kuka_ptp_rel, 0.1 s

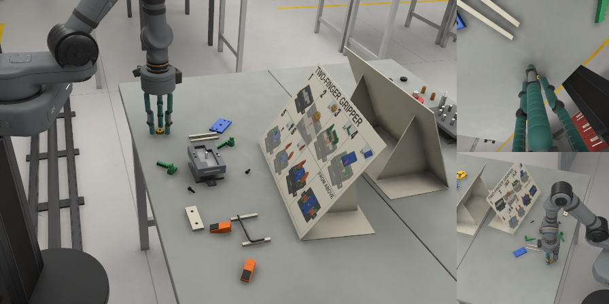R joints -17 -13 31 146 -2 3 27, 406 158 19, 0 0 -100, 6 -100 0, 38. Torso joints 791. Base. Camera 571 -1046 777, 4 82 -57, 100 -1 6

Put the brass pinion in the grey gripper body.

PTP_REL {A1 0.00, A2 0.01, A3 0.08, A4 -0.10, A5 0.00, A6 0.06, A7 -0.02}
GRIP(17.6)
